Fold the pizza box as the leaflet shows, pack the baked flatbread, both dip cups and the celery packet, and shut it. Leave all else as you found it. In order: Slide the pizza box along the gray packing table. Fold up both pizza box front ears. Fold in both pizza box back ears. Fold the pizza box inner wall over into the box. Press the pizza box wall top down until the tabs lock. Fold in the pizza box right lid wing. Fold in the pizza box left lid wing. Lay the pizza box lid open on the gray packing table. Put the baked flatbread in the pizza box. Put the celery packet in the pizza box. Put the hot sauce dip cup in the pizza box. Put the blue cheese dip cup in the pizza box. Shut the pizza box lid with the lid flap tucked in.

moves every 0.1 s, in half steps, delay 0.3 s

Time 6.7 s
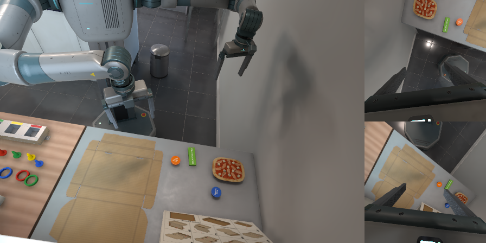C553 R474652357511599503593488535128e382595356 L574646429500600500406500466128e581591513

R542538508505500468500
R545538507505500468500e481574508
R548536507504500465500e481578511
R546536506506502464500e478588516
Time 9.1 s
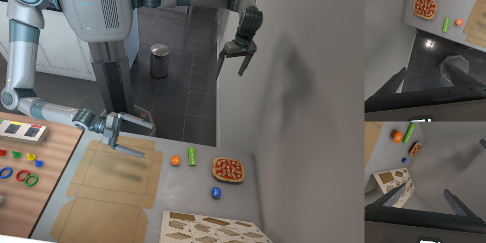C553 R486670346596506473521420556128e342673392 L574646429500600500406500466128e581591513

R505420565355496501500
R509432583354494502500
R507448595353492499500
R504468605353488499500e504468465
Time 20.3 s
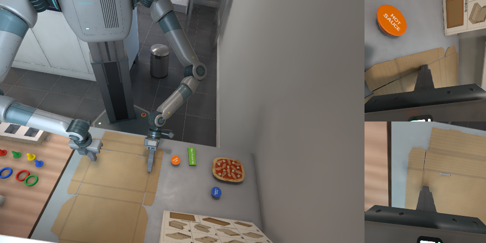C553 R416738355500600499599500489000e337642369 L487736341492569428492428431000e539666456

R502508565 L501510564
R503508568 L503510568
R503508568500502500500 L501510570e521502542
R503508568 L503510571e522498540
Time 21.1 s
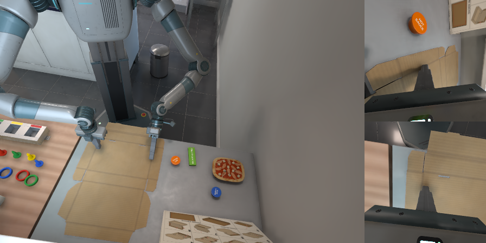C553 R417738372500600499599500488000e336646371 L488736358491569428492427432000e545667470

R502508565 L502510565
R502508562 L503510564e516494538
R502508560 L503510561503502500500
R501508557 L503510558
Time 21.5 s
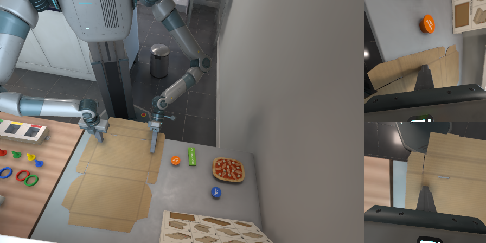C553 R418738383500600499599500488000e336649373 L489736368491569428492428431000e548667478

R502508552 L501510554
R500508546 L500510548
R499508540 L501512544
R500508533 L500512536
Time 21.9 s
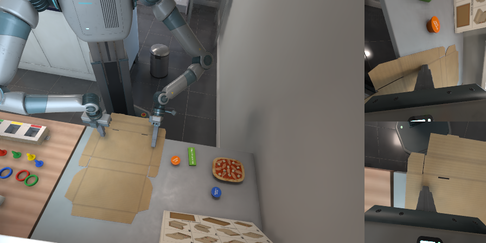C553 R419738391500600499599500488000e337652375 L489736377491569428491427432000e551666484

R499508527 L501512531
hold
hold
hold
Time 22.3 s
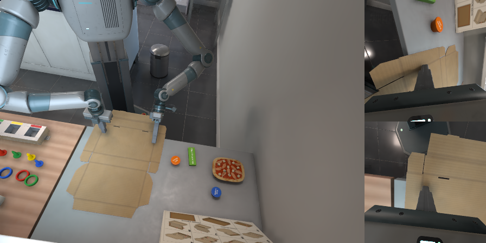C553 R419738397500600499599500488000e338654376 L489736382491569428491427432000e552666490

R498508509503502500500
hold
hold
hold
R499508504 L499510507
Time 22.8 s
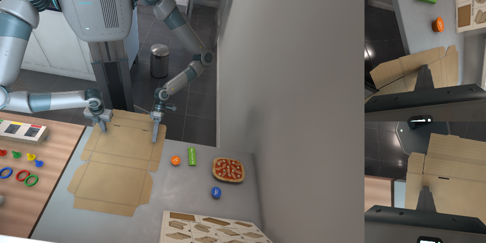C553 R419738398500600499599500487000e339655376 L490737383491569428491427432000e552666491

R499508502 L499510504
R499508494 L500510497
R500510487 L501510488
R500510480 L502510481
R501510476 L503510474503502500500
R500510477500502500500 L501510476
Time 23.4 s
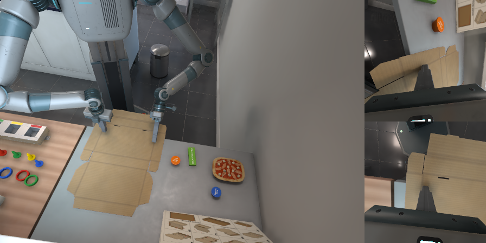C553 R419738398500600500599500487000e338654376 L490737383491569428491428432000e552666491

R501510483 L500512480e500498477
R499510489
hold
hold
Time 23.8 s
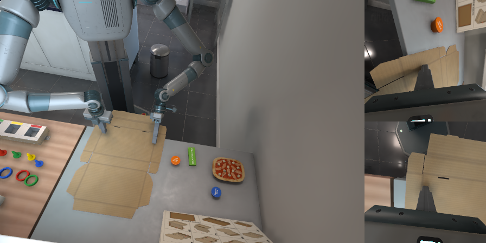C553 R419738396500600501599500487000e338653376 L490736381490570429491428431000e552666488

hold
R496498492 L499500494
R493486492497498498510 L500488497500498500510
R489468501497498488507 L505472507494498501507
R484450520496498476505 L513458525484498500510
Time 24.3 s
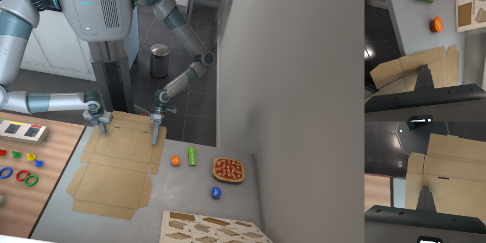C553 R419738395500600501599500486000e338653375 L490737380490570429490428431000e552665486

R475448551495498458500 L527456557472498503500
R469452575492500443518 L536460577464498504507e510496637
R466462585491500437500 L540470585459498506500e497498650
R469468582492500438500 L537478580459500504500e483504649
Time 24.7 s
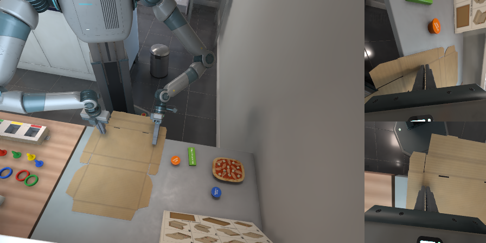C553 R418735394505600500599495487005e333652376 L491734380490568428491427432010e553665489

R473474573493500444508e357494609 L530486572464500504506e463514644
R480484555496498454500e379506616 L524494557470500502500e445528629
R482490539497500465500e400518625 L515500545478500503500e430536615
R485496526497500472500e419524627 L512502537482500501500e416542604
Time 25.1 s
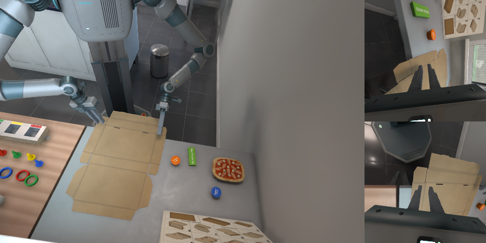C553 R413728407537593495592463488023e308651388 L497728392489551415494414449017e554664512

R481500521496500476500e431520624 L508502532483500502500e404546597
R481502518494500478500e438512614 L511502531484500500500e389548593
R481502518496500479500e448504602 L509502530484498500500e374550587
R481502518497500478508e454496591 L511504531484498500505
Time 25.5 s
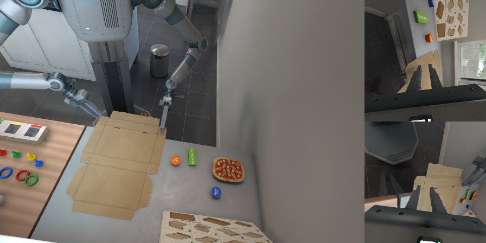C553 R410726415557582493581442489031e289653408 L500727400488538408496408462023e545669532

R479506517495500473500e456488582 L508508535483498502500
R475514513495502471500e459482572 L509516540480498502500e296562559
R471520511495502468500e465480561 L508520545480498502500e298554537
R469522511496500466500e472482552 L507518546478498503500e328540518
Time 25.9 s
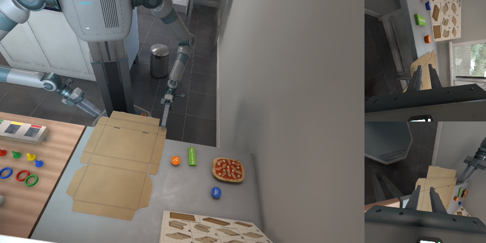C553 R407726417567574492573433491031e280654425 L501728405487530405496405470024e526676546

R470526509496500464507 L507520543475500503500e362530498
R471540508494500459500 L506532541472500503500
R476548504495502458504e510516500 L507540536469498504503
R485548503496500466500 L504538524475498503500
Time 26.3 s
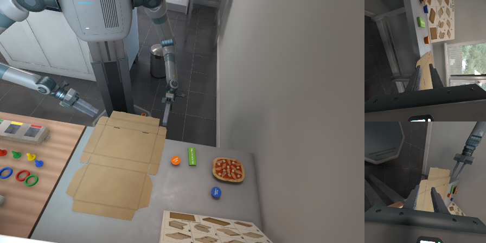C553 R403729419579561490560421492039e274651436 L503731412487520403498402480028e496685554

R493534499497500478500 L501530511482498501500
R498518499
hold
L502502501499500502500
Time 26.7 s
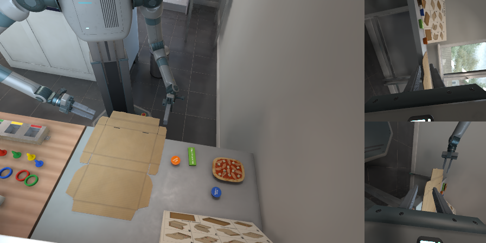C553 R398736421590541489541409494050e275652438 L504737418487504401500400496031e478690549

L500500503
hold
hold
hold
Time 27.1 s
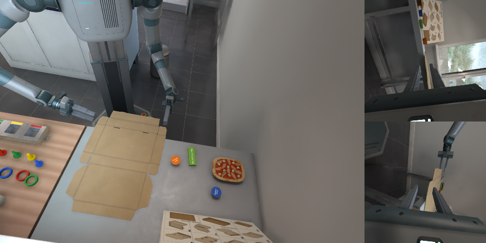C553 R398739420592537489537407495050e276654437 L504739418488500401500400500031e476692546

hold
hold
L502500501
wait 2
R511498499 L500500487
R522498497500502500497e509512495 L499500472500500500497
R541498494e519522489 L496500446
R555498492e527530488 L494500427
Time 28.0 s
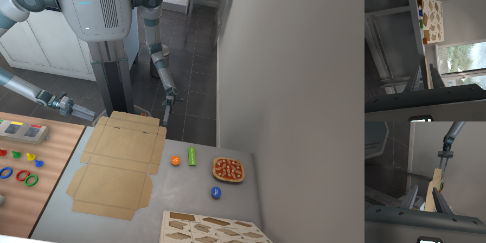C553 R398738420592537489537407495050e276654437 L504739418488499401500400501031e476692546

R564498489e533536487 L494498414
R567498489e534536489 L493498411
R555498492e529532492 L494498427503502500500
R539498495499500502484e522522494 L495498445503502500492
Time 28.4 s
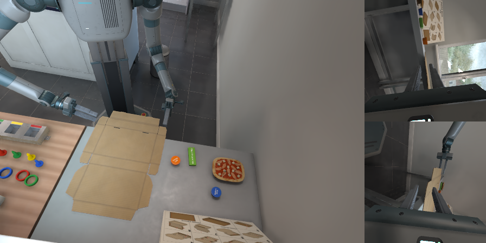C553 R403738419592537488537407495047e278657435 L503739411488499401500400501028e477694541

R521498499 L498500470
R512494501500500500470 L499498489500500500489
R506494502500500500500
R503492502500500500493 L500498503500500500492
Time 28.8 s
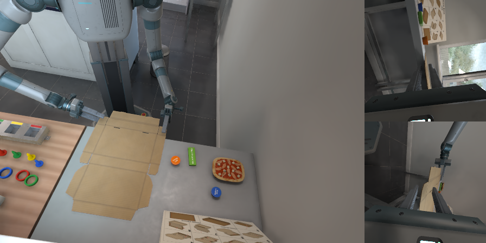C553 R413738417592537488537407495043e283662434 L502739398487500401500400500020e479697532

R502492501500500500493
R502494501500500503500 L500500503500500497500
R504494501500500516500 L500496503498500483500
R506494502502500530500 L499490502494500465500
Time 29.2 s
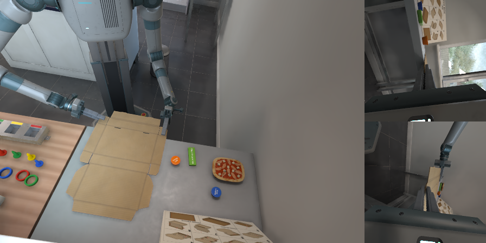C553 R414738417592537488537407495006e284663434 L502739396487500401500400500002e479697530

R508492503504500544500 L498484503493500447500
R509490502507500553500e522546583 L495480503491500437500
R507490501507500559500e541554548 L490478503491500430500e462502500
R510490497509500563490e560556488 L488478503490500426500e454502497
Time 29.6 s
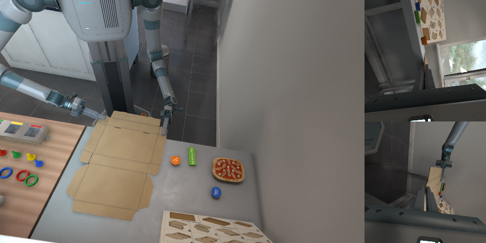C553 R414737417589543488543410494006e283663437 L502738396487500401493400501002e479697530

R511492496508500565500e580556433 L484476500488500422500e452500496
R511492496510500569500e603556388 L480478502486500418500
R508498496509500573500e632558370 L479478501487502413500
R509500495509500576500e662564378 L476480504488502412500
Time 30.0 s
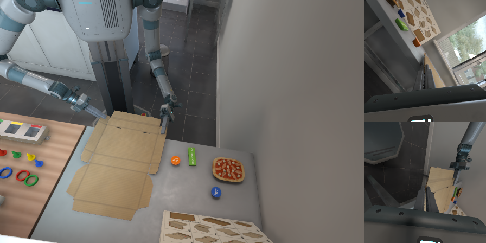C553 R415735418572569491568428491006e288671448 L501735397487501401457410505002e475697531

R509502495511498577500e687562390 L473482505489502410500
R511504496511498580500e706544382 L469486507488502405500
R512506497512500583500e714516370 L468490505488502402500
R512508497511500580500e700484364 L468496505490504406500
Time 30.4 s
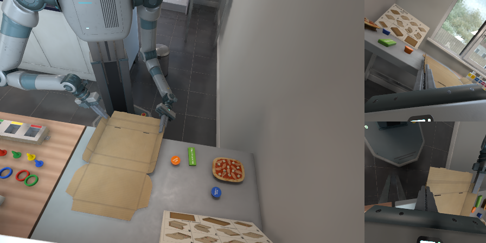C553 R417733418540592494591460487002e307680430 L499732397488500401421440509002e467697530

R510510497510498571500e679448358 L469498504492504413500
R507512498509498566500e664422362 L471502505494504419500
R504514498508498567500e666406376 L469504504493502418500
R503514500507498569500e671408405 L469508504494500417500
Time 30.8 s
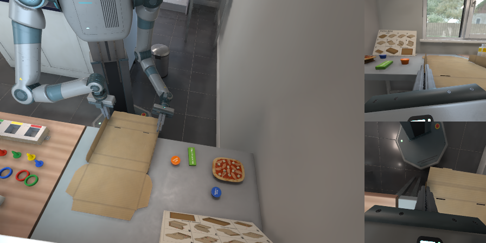C553 R420733417495600501599505486002e341685410 L494730397489499401401490511002e458697528

R501514498508498567500e666418440 L470510502494500417500e476496499
R501514498506498561500e650434470 L473512502496500424500e494498511
R500514497504498554500e633448492 L478512503497500432500e501498511
R500512497502498542500e606462504 L483510502499500443500
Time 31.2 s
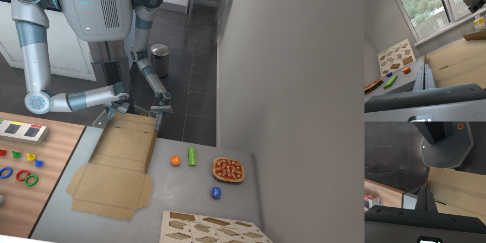C553 R422733417457590507589544488002e370672389 L491730398488498401407535511002e452696526

Re568476507 L487506500
L491502498502498481500
hold
R496506499499498502500
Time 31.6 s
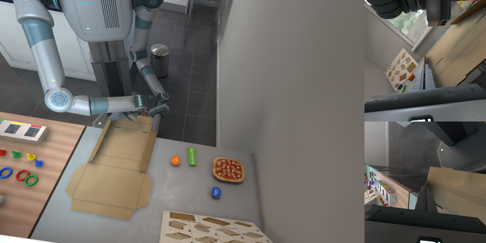C553 R423734417430570511570571490002e393662385 L487732399487498401428569508002e451696527

L495500496
hold
hold
hold
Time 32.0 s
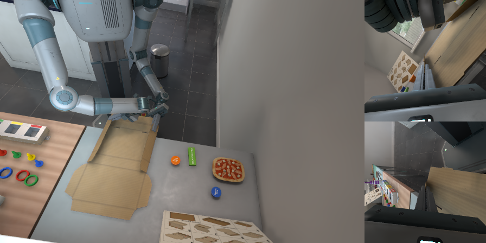C553 R423735416427567511567574491002e396661385 L487733399486499401433574509002e451696527

hold
hold
hold
hold
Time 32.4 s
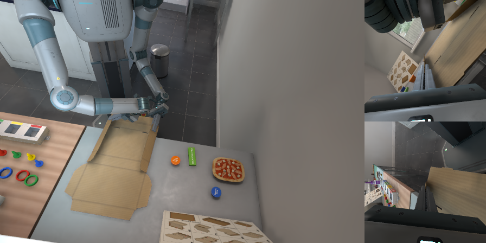C553 R423735416426567511566574491002e396661386 L487733399486499401433574509002e451696527

hold
hold
hold
hold
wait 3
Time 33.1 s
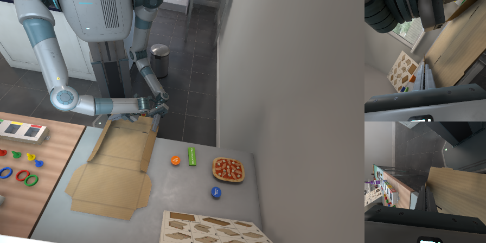C553 R423735416426567511566574491002e396661386 L487733399486499401433574509002e451696527

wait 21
R497504500498498496500 L497498498503496500500
R497504500495498481500e479476471 L501494498505496517500
R494502501492498461500e454448441 L505490497507496536500
R489500501491498440500e426422416 L511486496511498557500
R486498502490496426500e389426415 L517486495512498573500
R483498502490496416500 L521488496513498581500
